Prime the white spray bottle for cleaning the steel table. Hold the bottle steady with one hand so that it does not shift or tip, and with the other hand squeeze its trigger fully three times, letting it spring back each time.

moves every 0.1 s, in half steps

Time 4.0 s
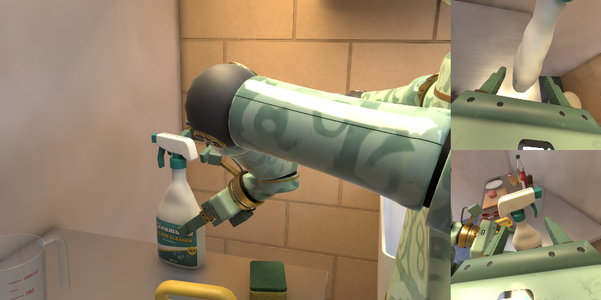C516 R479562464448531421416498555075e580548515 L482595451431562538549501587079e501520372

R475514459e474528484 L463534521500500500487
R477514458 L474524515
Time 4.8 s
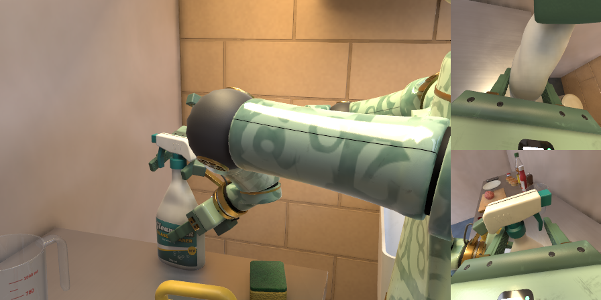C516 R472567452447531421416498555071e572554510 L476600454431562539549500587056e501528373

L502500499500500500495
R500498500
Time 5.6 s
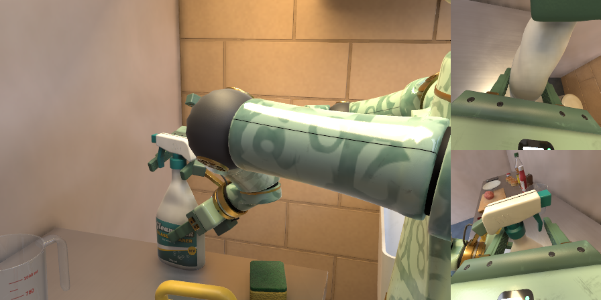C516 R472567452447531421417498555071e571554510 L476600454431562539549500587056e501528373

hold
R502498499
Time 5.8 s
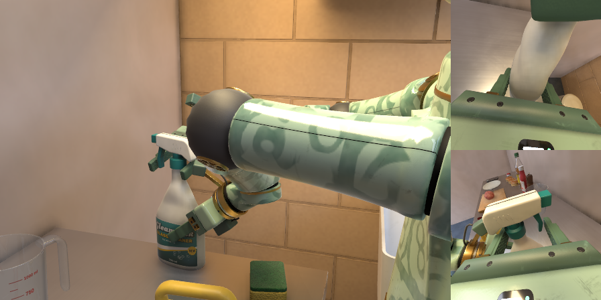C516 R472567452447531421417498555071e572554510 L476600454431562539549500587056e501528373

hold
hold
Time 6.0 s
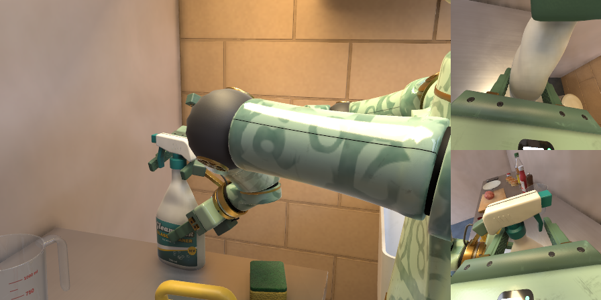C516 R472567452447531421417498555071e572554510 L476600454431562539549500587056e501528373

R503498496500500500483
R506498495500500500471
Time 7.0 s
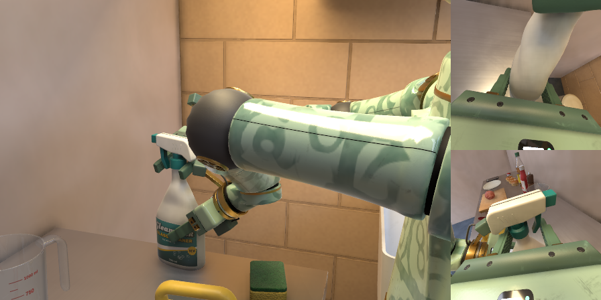C516 R473566451447531421417498555063e572554510 L477600454431561539549501587057e501527373

R496500502500500500514
R495502503
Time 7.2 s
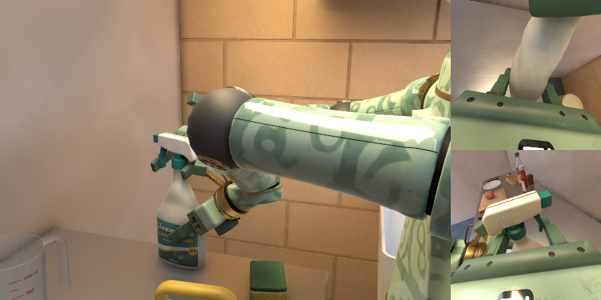C516 R472567451447531421416498555067e572554510 L477600454431562538549501587056e501527373

R495500503500500500506
hold
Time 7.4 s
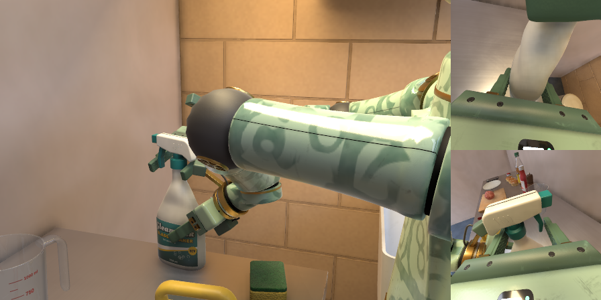C516 R472567452447531421417498555071e572554510 L477600454431562538549500587056e501527373

R500498500500500500483
R504500498
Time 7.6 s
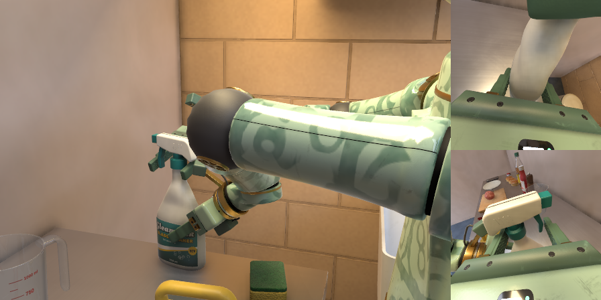C516 R472567452447531421416498555071e571554510 L477600454431562538549500587056e501527373

R505500497500500500470
R505500497
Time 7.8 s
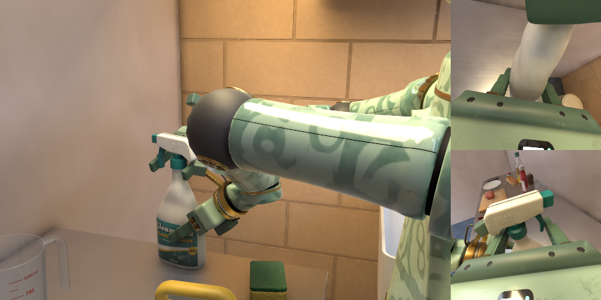C516 R472567451447531421416498555071e572554510 L477600454431562538549500587056e501527373

R505498497
R505498497
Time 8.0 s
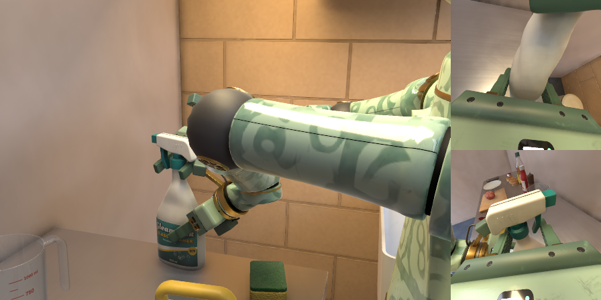C516 R473567451447531421417499555053e572554510 L477600454431562538549501587056e501527373

R502498499501500502490
R502498499501500502490
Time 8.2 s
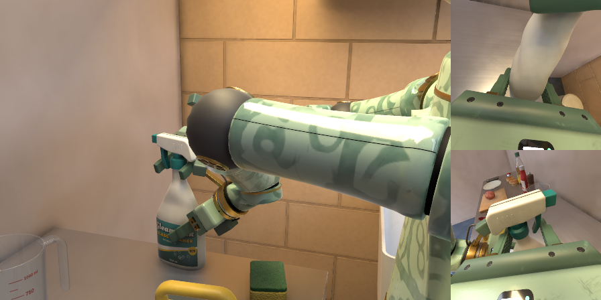C516 R473567451447531421417498555053e572554510 L477600454431562538549501587056e501527373

R500498500501500502508
R497498504
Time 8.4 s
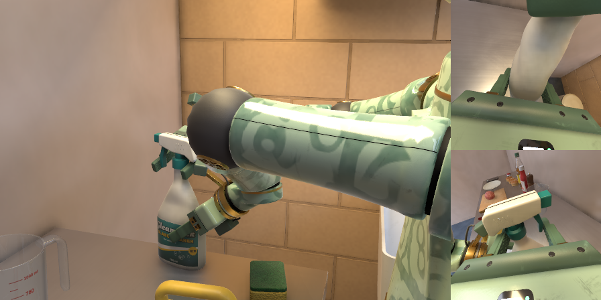C516 R473566451447531421417498555063e572554510 L477600454431562538549501587057e501527373

R495502503500498500504
R495500503
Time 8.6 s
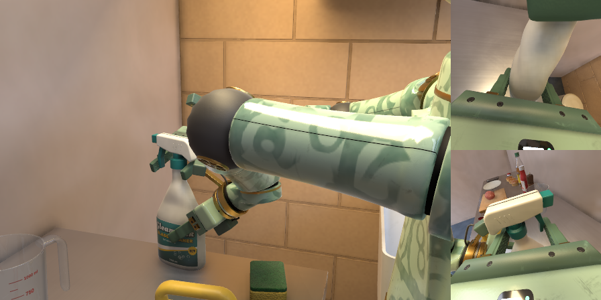C516 R472567452448531421416498555067e572554510 L477600454431562538549501587056e501527373

R498498501500500500504 L500498500
hold
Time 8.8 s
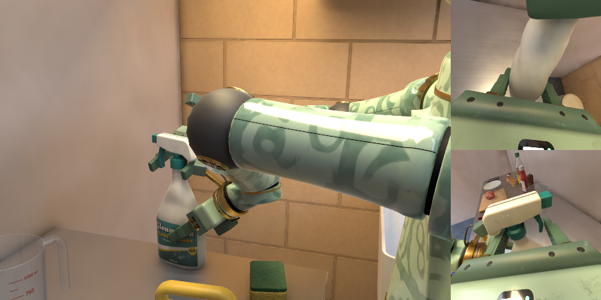C516 R472567452447531421416498555071e571554510 L477600454431562538549501587056e501527373

R502500499500500500483
R504500498
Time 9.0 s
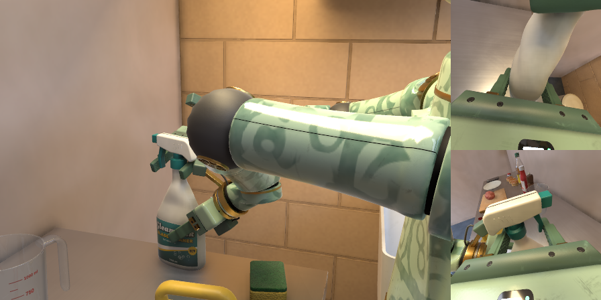C516 R472567452448531420416499555058e572554510 L476600454431562538549501587056e501527373

R505500497501500502479
R505500497
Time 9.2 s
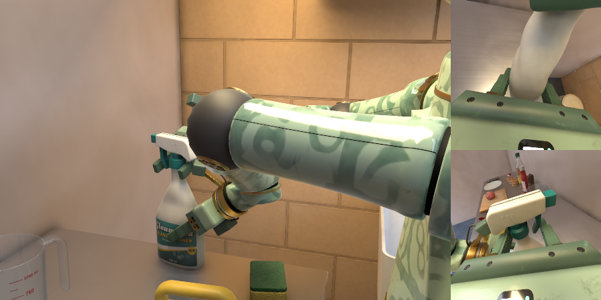C516 R473567451447530421416499555053e572554510 L476600454431561538549501587056e501528373

R504500498
R504500498
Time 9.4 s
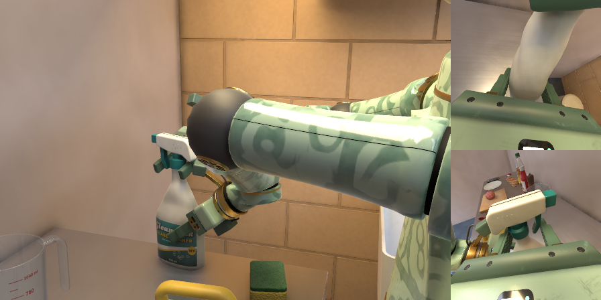C516 R473567451447530421416498555053e572554510 L476600454431561538549501587056e501528373

hold
hold
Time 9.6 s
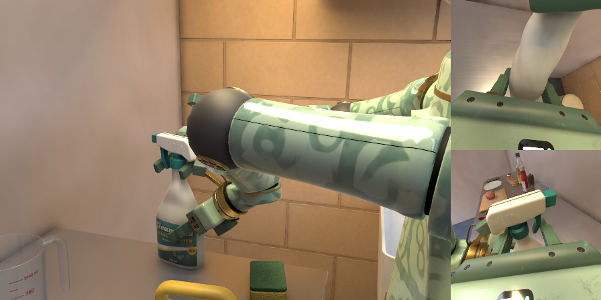C516 R473567451447530421416498555053e572554510 L476600454431561539549501587056e501527373

R502500499502500499500
hold
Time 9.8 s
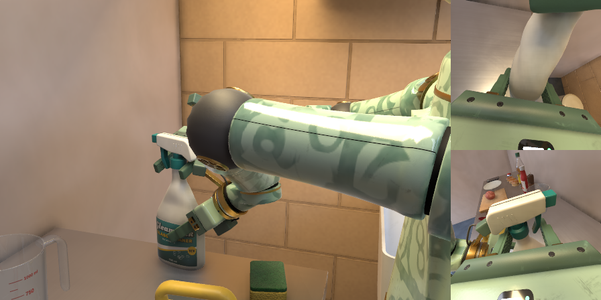C516 R473567451447531421416498555053e572554510 L476600454431562538549501587056e501527373

hold
hold
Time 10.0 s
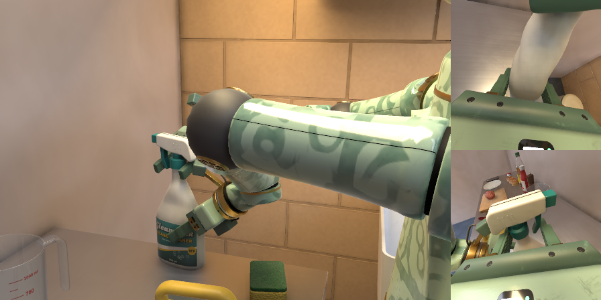C516 R473567451447531421416498555053e572554510 L476600454431561539549501587056e501527373

R498500501500500500510
R496500502500500500514
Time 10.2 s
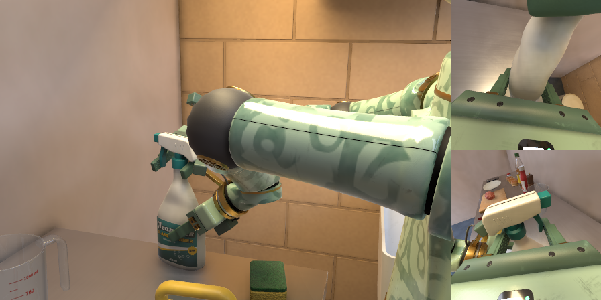C516 R473567451447531421416498555067e572554510 L477600454431562538549501587057e501527373

R498502501
R496498504500500500504
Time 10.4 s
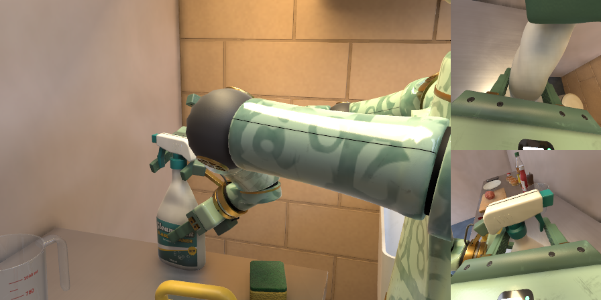C516 R472567452447531421416498555071e572554510 L477600454432562538549501587056e501527373

hold
R500496500 L500498500501500502524
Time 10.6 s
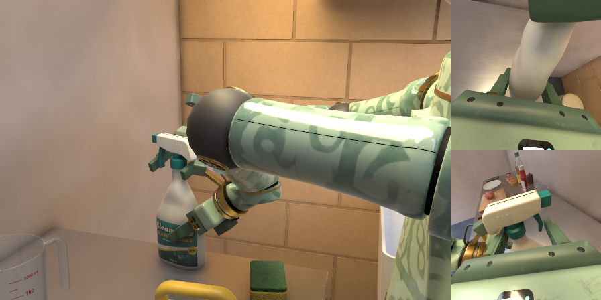C516 R472567452447531421416498555071e571554510 L477600454431562538549501587056e501527373

R508494507
R515490521 L504496498502500499537
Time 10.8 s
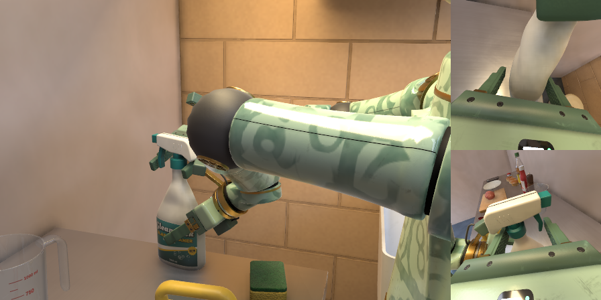C516 R473566453447531421416498555071e572554510 L476600454431562538549501587094e501527373

R524486535 L516488492
R531480545500500500514 L528474484500500500515
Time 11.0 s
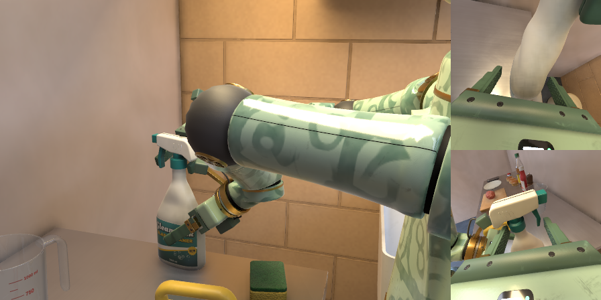C516 R475565457447531421416498555071e575553511 L478598453432562539549500587109e500526373

R540470558e544476521 L546460475
R546462569501500502530e548478521 L556448470e500450491
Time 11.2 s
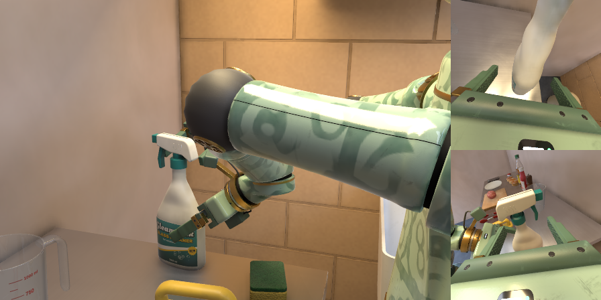C516 R480561464447531421417498555100e579551513 L484594450432562539549500587110e500522372

R547458572e546488515 L559438466
R544462565e536498509 L557434467
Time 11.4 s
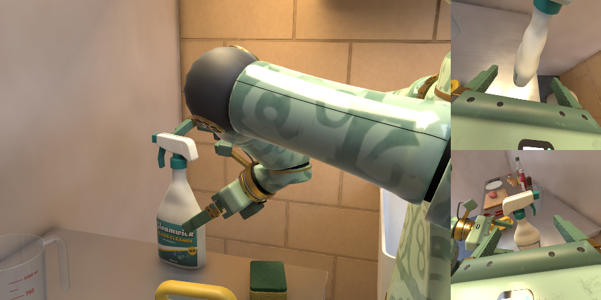C516 R485557472447531421417497555109e584550515 L490587447431562539549500587110e500516371

R530470547e522500504 L548436471
R519482529e513500503 L539444476
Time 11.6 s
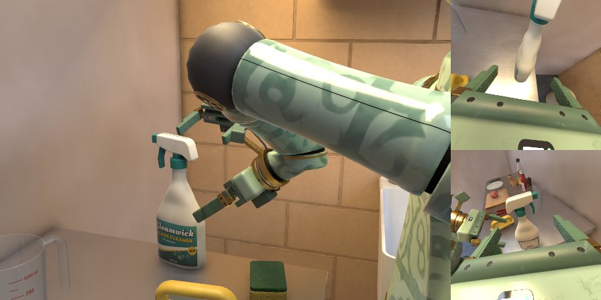C516 R487554476447531421417497555109e587549516 L495580444431562539549500587110e501510370

R508492512e504502500 L527460482
L519474488
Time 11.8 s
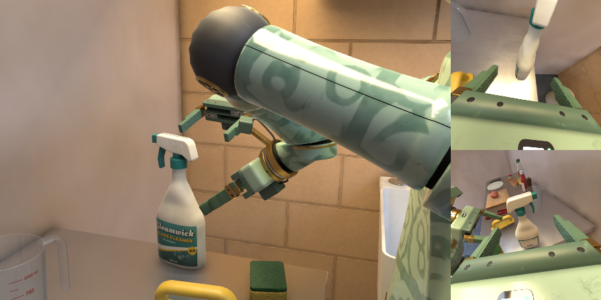C516 R488554477447531421417497555109e588550516 L497577442431562539549500587110e502506369

L511486495
hold
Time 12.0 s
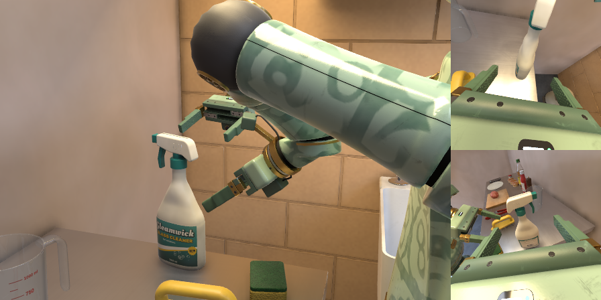C516 R488554477447531421417497555109e588550516 L498576442431562538549500587110e503504369

hold
hold
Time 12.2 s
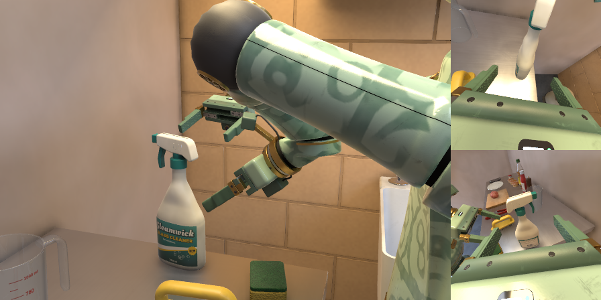C516 R488554477447531421417497555109e588550516 L498576442431562538549500587110e503504369

hold
hold
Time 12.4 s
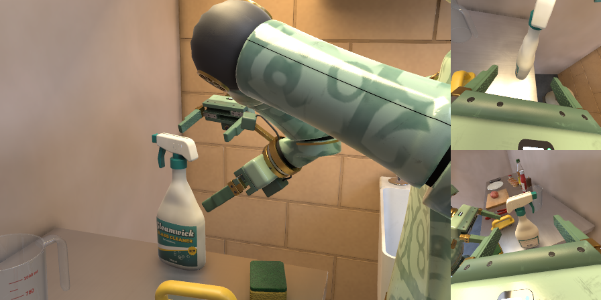C516 R488554477447531421417497555109e588550516 L498576442431562538549500587110e503504369

hold
hold
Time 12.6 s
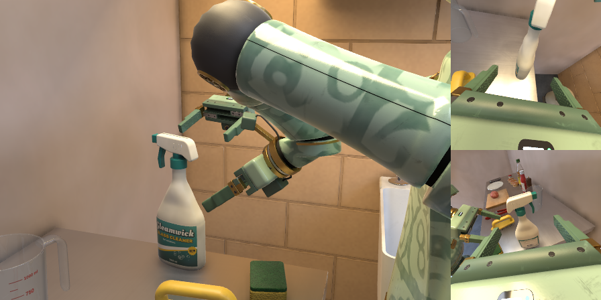C516 R488554477447531421417497555109e588550516 L498576442431562538549500587110e503504369

hold
hold
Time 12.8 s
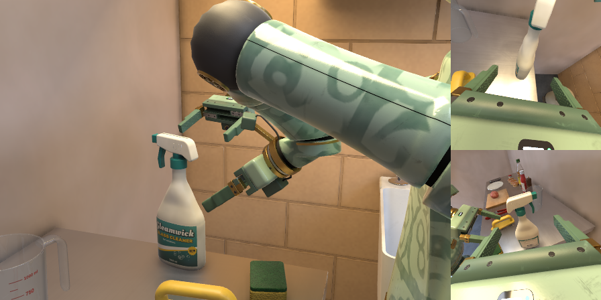C516 R488554477447531421417497555109e588550516 L498576442431562538549500587110e503504369

hold
hold
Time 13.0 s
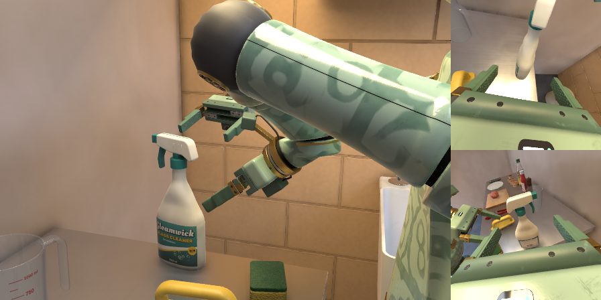C516 R488554477447531421417497555109e588550516 L498576442431562538549500587110e503504369

hold
hold
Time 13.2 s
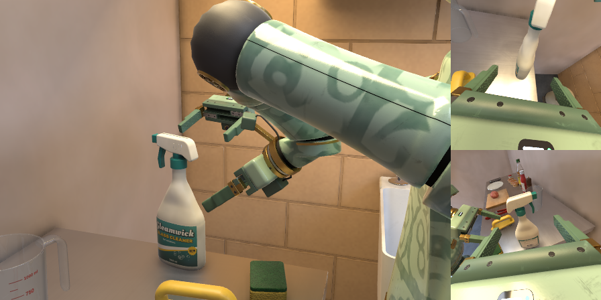C516 R488554477447531421417497555109e588550516 L498576442431562538549500587110e503504369

hold
hold
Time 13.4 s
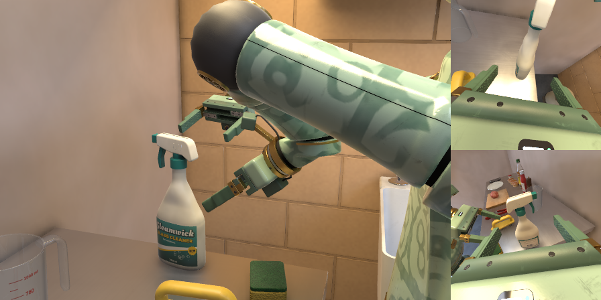C516 R488554477447531421417497555109e588550516 L498576442431562538549500587110e503504369

done
